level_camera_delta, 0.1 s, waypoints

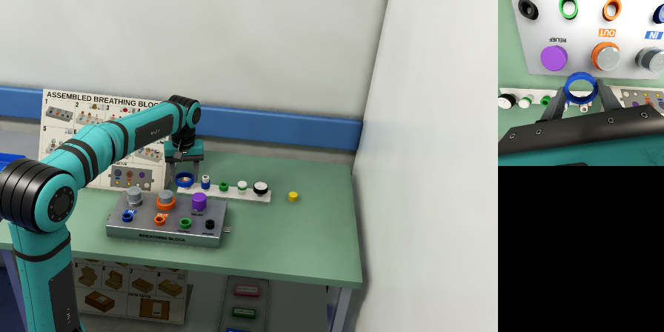R -143 924 1250, 1 100 0, -98 1 -17, 55. Base. Camera 1845, 3 57 82, 100 -5 0

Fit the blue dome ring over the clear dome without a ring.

R403496477500480501495 B500500500
